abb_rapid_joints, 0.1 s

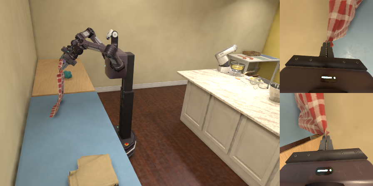R joints 142 27 -113 104 -70 5 76, 572 -90 1270, 66 0 -75, 75 0 66, 2. L joints 148 43 -121 110 -68 5 -115, 570 192 1269, 66 0 -75, -75 0 -66, 2. Torso joints 779. Base. Camera 615 1943 1846, -38 -82 -42, -92 38 8
T_ROB_R: MoveAbsJ [142.2,27.0,-113.1,104.3,-69.8,5.1,76.2], vmax, fine, tool0;
T_ROB_R: g_MoveTo 2.4;
T_ROB_L: MoveAbsJ [147.5,42.9,-120.5,110.4,-67.9,4.5,-114.7], vmax, fine, tool0;
T_ROB_L: g_MoveTo 1.9;
Set_torso [778.5];
Set_base [0.0,0.0,0.0];

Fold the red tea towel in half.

T_ROB_R: MoveAbsJ [145.8,27.6,-113.1,108.5,-71.3,11.9,79.4], vmax, fine, tool0;
T_ROB_R: g_MoveTo 0.0;
T_ROB_L: MoveAbsJ [149.8,44.5,-119.0,114.2,-72.2,10.1,-112.7], vmax, fine, tool0;
T_ROB_L: g_MoveTo 1.4;
